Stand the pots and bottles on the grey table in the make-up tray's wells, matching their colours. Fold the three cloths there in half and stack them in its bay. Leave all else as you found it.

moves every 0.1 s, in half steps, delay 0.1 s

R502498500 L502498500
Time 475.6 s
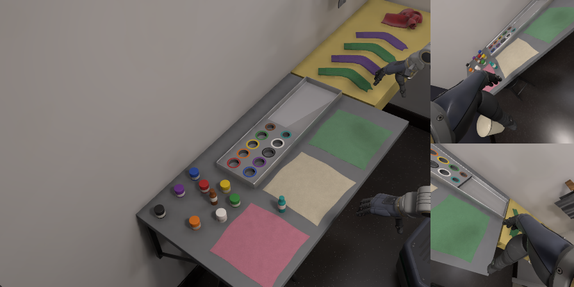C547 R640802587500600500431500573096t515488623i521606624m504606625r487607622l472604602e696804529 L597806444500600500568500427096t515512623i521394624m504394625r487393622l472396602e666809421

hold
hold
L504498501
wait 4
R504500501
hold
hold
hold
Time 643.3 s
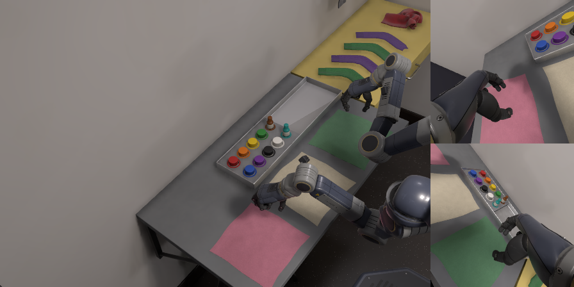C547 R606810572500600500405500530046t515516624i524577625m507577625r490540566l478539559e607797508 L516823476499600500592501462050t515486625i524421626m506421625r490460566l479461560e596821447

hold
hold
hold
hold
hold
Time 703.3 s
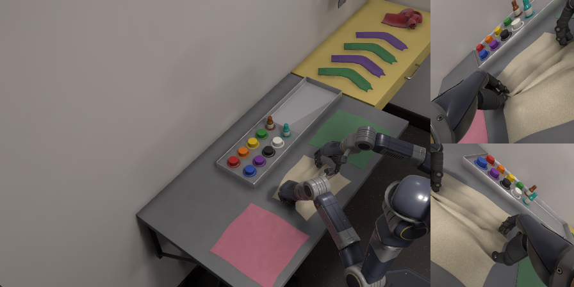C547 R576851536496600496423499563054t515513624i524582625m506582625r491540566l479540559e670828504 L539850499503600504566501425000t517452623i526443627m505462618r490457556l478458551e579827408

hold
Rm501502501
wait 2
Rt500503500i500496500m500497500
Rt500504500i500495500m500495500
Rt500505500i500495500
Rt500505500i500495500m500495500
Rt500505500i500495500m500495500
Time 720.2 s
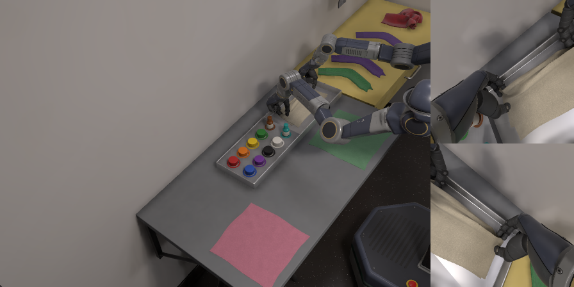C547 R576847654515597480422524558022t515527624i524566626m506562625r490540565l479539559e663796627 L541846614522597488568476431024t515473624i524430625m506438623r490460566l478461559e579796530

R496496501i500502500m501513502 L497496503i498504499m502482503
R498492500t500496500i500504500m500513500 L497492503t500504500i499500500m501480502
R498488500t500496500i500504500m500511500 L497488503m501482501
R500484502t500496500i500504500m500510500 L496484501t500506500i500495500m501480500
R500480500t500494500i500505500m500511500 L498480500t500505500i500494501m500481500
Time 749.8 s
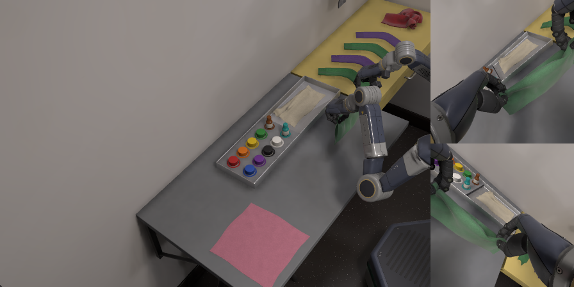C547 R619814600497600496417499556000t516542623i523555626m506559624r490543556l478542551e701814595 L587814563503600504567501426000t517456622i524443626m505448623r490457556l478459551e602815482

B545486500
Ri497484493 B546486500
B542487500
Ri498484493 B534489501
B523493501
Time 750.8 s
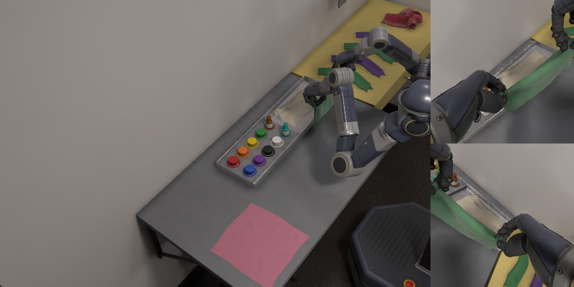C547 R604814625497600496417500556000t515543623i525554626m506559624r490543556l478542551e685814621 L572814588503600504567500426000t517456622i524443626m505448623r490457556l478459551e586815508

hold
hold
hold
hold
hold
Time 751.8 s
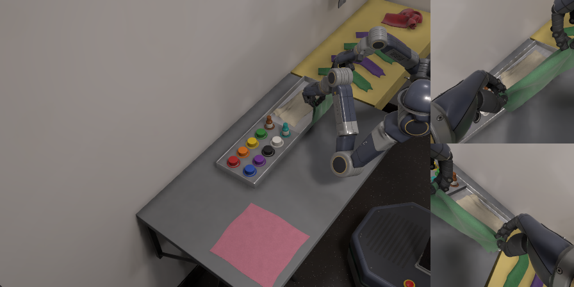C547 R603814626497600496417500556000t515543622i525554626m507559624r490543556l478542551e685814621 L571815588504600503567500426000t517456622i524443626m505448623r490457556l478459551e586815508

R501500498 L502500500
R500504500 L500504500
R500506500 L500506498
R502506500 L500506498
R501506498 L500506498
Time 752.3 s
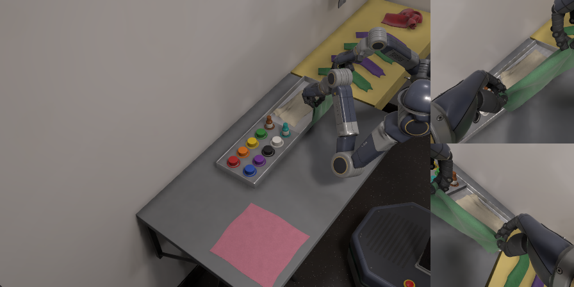C547 R603815626497600496417500556000t515543622i525554626m507559624r490543556l478542551e685815621 L571816588504600503567500426000t517456622i524443626m505448623r490457556l478459551e586815508

R500506500 L500506498
R500508500 L500508500
R500512500 L500510500
R498514500 L498512499
R499514502 L496514499
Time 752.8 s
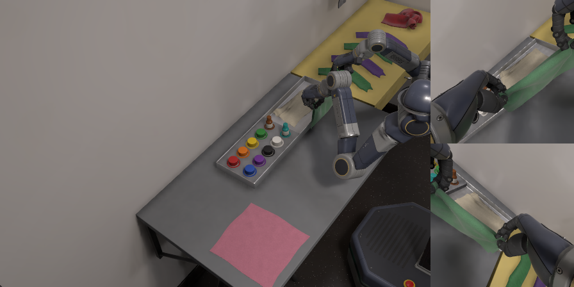C547 R602818626497600496417500556000t515543622i525554626m507559624r490543556l478542551e687816620 L570818589504600503567500426000t517456622i524443626m505448623r490457556l478459551e588816507

R499516502 L496516501
R497518503 L495518503
R493518506 L493518504
R492518508 L489518505
R490520511 L487518507
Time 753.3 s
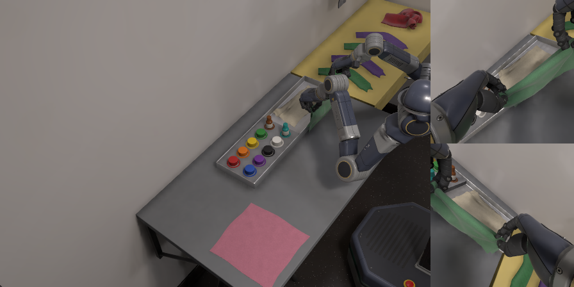C547 R601823628497600496417500556000t515543622i525554626m507559624r490543556l478542551e688817618 L568823590504600503567500426000t517456622i524443626m505448623r490457556l478459551e590818505

R487520514 L484518510
R483518514500500498500 L483518514500500498500
R482516517 L482516517i497516494
R480514519497500497500 L478514518497498497500
R478514520495500495500 L478512518495500495500
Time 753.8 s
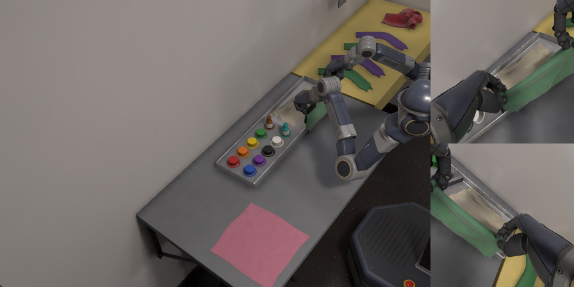C547 R596829632499600495417502556000t515543622i525554626m507559624r490543556l478542551e687817618 L563829594505600502567498426000t517456622i524443626m505448623r490457556l478459551e590817506

R476512520495500495500 L476512520495500495500t501479490m500509496
R476512520497500495500 L474512521497500495500
R476512520497500495500 L476512520497500495500
R476512520495500495500 L476512520497500495500
R476512520495500497500 L476512520497500497500
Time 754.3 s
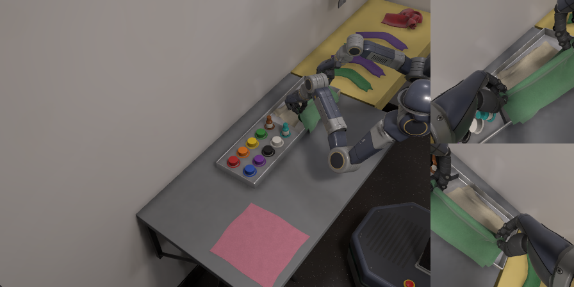C547 R589833638504599490417509556000t515543622i525554626m507559624r490543556l478542551e681813622 L556833600511599497567491426000t517456622i525444626m505449623r490457556l478459551e584813511

R476512520497500497500e480478517 L478512520497500497500
R480514519497500495500 L478512518497500495500
R480514519497500495500 L478514518497500495500
R482512517497500497500 L482514517497500497500
R483512514497500497500 L483512514495498497500e484478518
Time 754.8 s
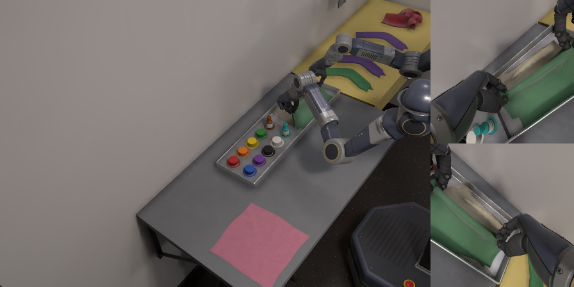C547 R583837643509599486418516555000t515543622i525554626m507559624r490543556l478542551e675807626 L550837605515599493566485426000t517456622i525444626m505449623r490457556l478459551e580808517

R485512514497500497500 L482512513497498497500
R485512514497502497500 L484512512497500497500
R486510512498500499500 L486510512497500497500
R488510511498500499500t503523489 L488510511
R490508509498500499500 L490508509500500498500
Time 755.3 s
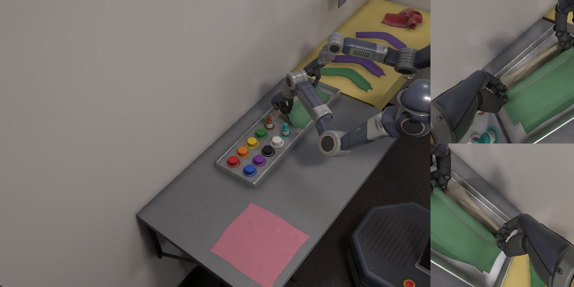C547 R578840647512598483418520554000t515543623i525554626m507559624r490543556l478542551e669803627 L545840609519598490566480427000t517456622i525444626m505449623r490457556l478459551e578803522

R492508508498500499500 L491508506497500497500
R494506508500500498500 L491506506
R493506506500500498500 L493504506
R495506503500500498500 L495504503500500498500
R495504503500500498500 L497504503
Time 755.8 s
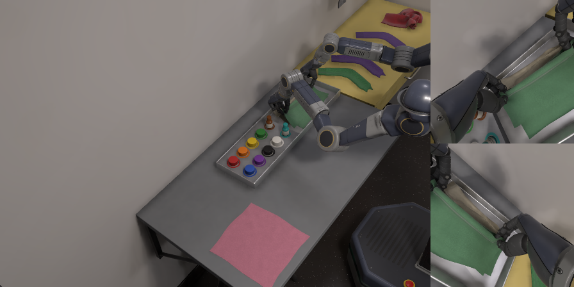C547 R576843649515597481419523554000t515543623i525554626m507559624r490543556l478542551e666801628 L543843611521597488565477428000t517456622i525444626m505449623r490457556l478459551e577801525

R497502503 L497504503
R499502502498500500500 L497502503498500500500
R499502502 L497502503
R499502502500500498500
hold
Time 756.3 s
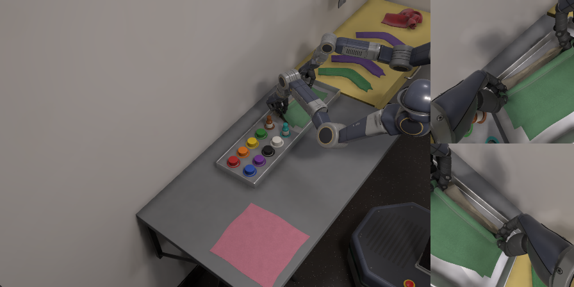C547 R575844650515597480419524554000t515543623i525554626m507559624r490543556l478542551e664799628 L541844612522597487565476428000t517456622i525444626m505449623r490457556l478459551e576799528

hold
L501500498
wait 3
R501496498 L502496500
R501492498500500502500 L502492500
R501488498 L502490500
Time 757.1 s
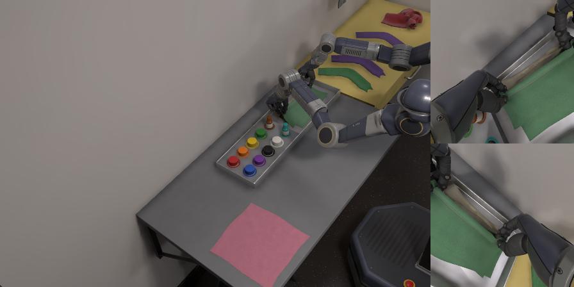C547 R574844650516597480419525554000t515543623i525554626m507559624r490543556l478542551e663799628 L541844612522597487565476428000t517456622i525444626m505449623r490457556l478459551e576799528

R501488498502500501500 L504488499502500501500
R503484497503500503500 L503484497
R505480497503500503500 L503480495503500503500
R507476494503500503500 L505476495503500505500
R508472492503500503500 L510476491503500503500
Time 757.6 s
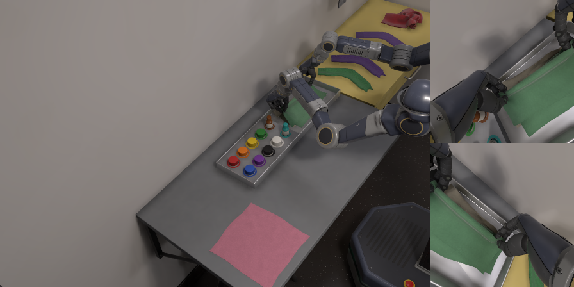C547 R575840650514597482419522554000t515543622i525554626m507559624r490543556l478542551e665799628 L542840613520597489565478428000t517456622i525444626m505449623r490457556l478459551e576799527

R514472488503500505500 L514474488505500505500
R519470485506500507500 L517472486506500507500
R524470480506500507500 L524474480506500507500
R527472477505500505500 L527476477505500505500
R529474474505500505500e525514500 L527480475505500505500
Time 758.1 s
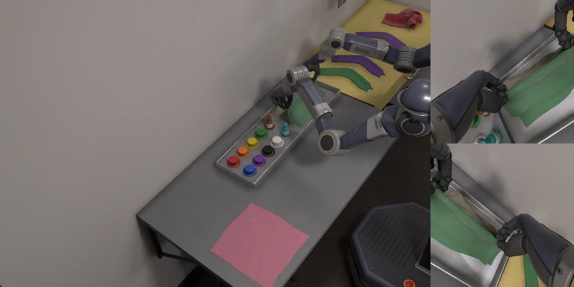C547 R578833647508599486418515555000t515543622i525554626m507559624r490543556l478542551e670803628 L545834609515599494566485427000t517456622i525444626m505449623r490457556l478459551e577803522

R529478476505500505500e525514500 L527482477505500505500
R527482477503500505500e522514497 L527486477503500505500
R527484475503500503500 L527490477503502503500
R525488477502500501500 L525492477503502503500
R522490480502500501500 L522492480e506508484
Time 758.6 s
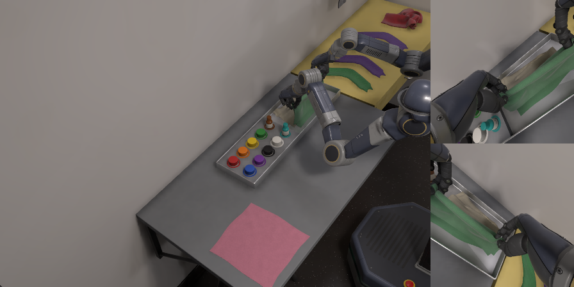C547 R585827641503599491418508556000t515543622i525554626m507559624r490543556l478542551e677807627 L552829603510599498567492426000t517456622i525444626m505449623r490457556l478459551e581809515

R520492483500500502500 L519494485500500502500e503504487
R517492486500500502500 L516496488500500502500
R514496488 L514498488
R510496491502500501500 L512498491
R509496494 L509498494500500502500
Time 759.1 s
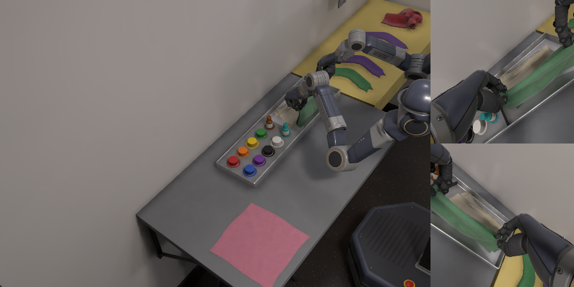C547 R590825637502600492418506556000t515543622i525554626m507559624r490543556l478542551e680810625 L557828599508600499567494426000t517456622i525444626m505449623r490457556l478459551e583812511

R507496494 L507498494
hold
hold
hold
hold
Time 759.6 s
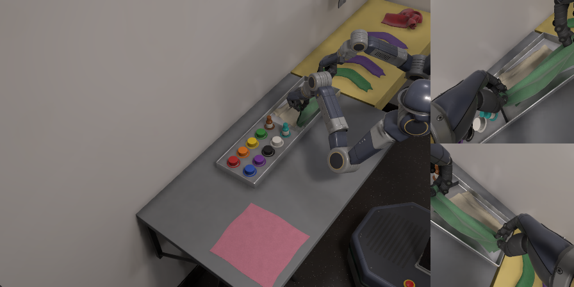C547 R591825636501600493418505556000t515543622i525554626m507559624r490543556l478542551e681811624 L558828598507600500567495426000t517456622i525444626m505449623r490457556l478459551e584812510

hold
hold
hold
hold
hold
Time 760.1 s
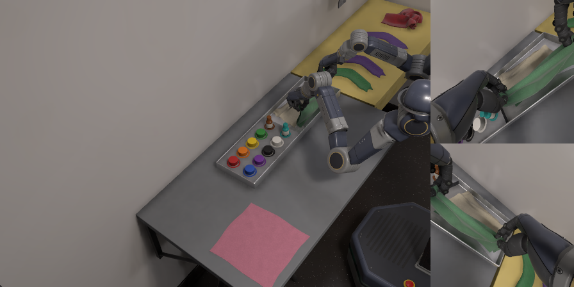C547 R591825636501600493418505556000t515543622i525554626m507559624r490543556l478542551e681811624 L558828598507600500567495426000t517456622i525444626m505449623r490457556l478459551e584812510

hold
hold
hold
R502500500
R502502500 L500502500
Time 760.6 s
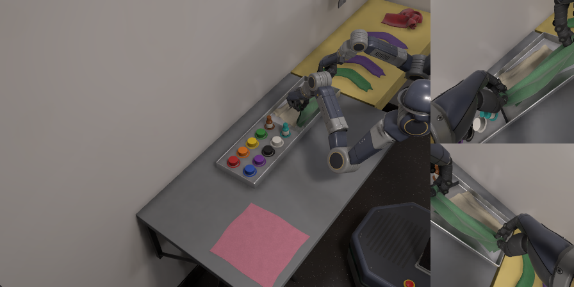C547 R591825636501600493418505556000t515543622i525554626m507559624r490543556l478542551e681811624 L558828598507600500567495426000t517456622i525444626m505449623r490457556l478459551e584812510

R500504500
R500506500 L502504500
R498506500 L502506500
R499508502 L500506498
R497508503498498499500 L498506500500498498500
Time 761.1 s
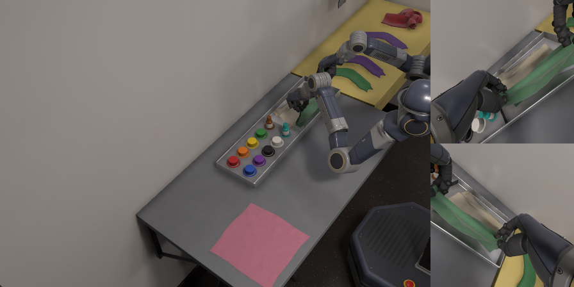C547 R591826636501600493418505556000t515543622i525554626m507559624r490543556l478542551e681811624 L558830599507600500567495426000t517456622i525444626m505449623r490457556l478459551e584813510

R497510505 L497508503
R493510506497498497500 L495510503498498499500
R491512506 L495512503497498497500
R490514509497500495500 L493512506497500495500
R490516511494498493500 L494512508494500493500
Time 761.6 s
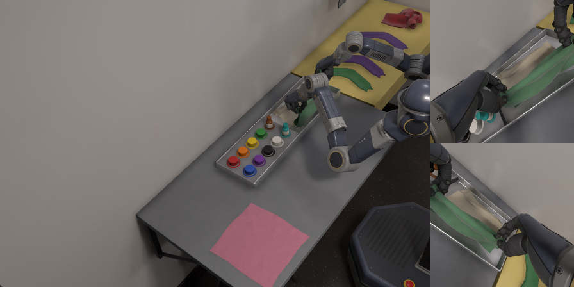C547 R589830638504599490417509555000t515543622i525554626m507559624r490543556l478542551e680810624 L556833600510599498568491427000t517456622i525444626m505449623r490457556l478459551e584812511

R488516511494498493500 L492514508494498493500
R486516512494498493500 L488514509494498493500
R484516512494498493500 L488514509494498491500
R482518513494500491500 L486514510494498491500
R483516514494500491500 L488514511494498493500
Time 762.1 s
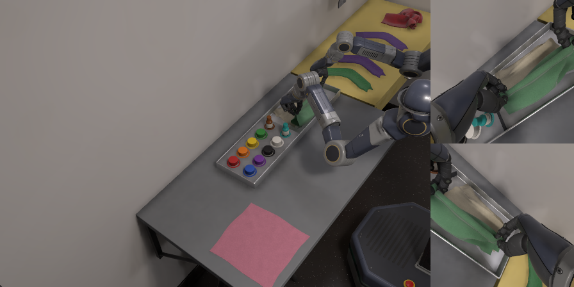C547 R585835641512598484417519553000t515543622i525554626m507559624r490543556l478542551e675807626 L553837602518598492568482429000t517456622i525444626m505449623r490457556l478459551e581809516

R485516514494498493500 L486512512494498493500
R485516514494498493500 L486512512494500493500
R485514514494498493500 L488512511494500493500
R484514512494498493500 L488512509494498493500
R487512514495500495500 L488508509496498493500
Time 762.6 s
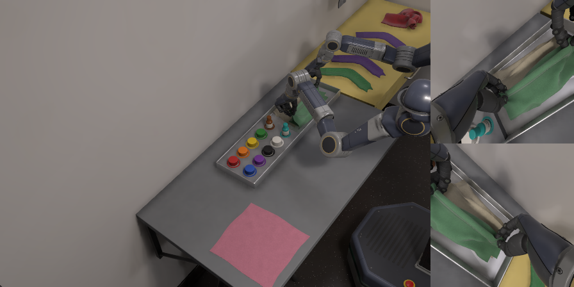C547 R580840645520596478418528550000t515543622i525554626m507559624r490543556l478542551e667801628 L550841606525596486567472431000t517456622i525444626m505449623r490457556l478459551e578804522

R488510511495500495500 L490506509496498493500
R488510509496500493500 L492506508494498493500
R490508509497500495500 L491506506495500495500
R492506508497498495500 L493504506497500495500
R495504505497500495500 L495502505497498497500
